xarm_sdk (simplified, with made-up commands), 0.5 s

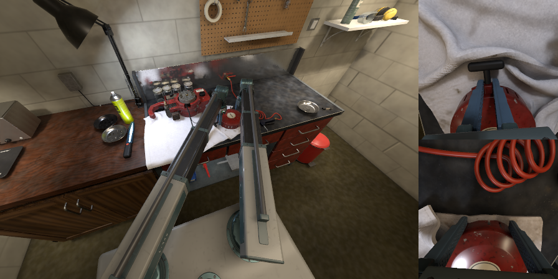R 727 -497 29, 0 -1 -100, -98 -20 0, 80. L 701 -323 30, 1 1 -100, 100 9 1, 16. Camera 35 -26 725, 60 -20 -77, -32 -95 0
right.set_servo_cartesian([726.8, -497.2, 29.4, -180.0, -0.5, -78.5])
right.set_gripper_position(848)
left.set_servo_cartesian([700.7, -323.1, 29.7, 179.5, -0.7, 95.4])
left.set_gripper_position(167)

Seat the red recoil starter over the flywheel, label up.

right.set_servo_cartesian([726.8, -491.5, 49.9, -180.0, 0.0, -78.4])
right.set_gripper_position(845)
left.set_servo_cartesian([700.4, -329.3, 50.2, 179.5, -0.3, 95.1])
left.set_gripper_position(3)
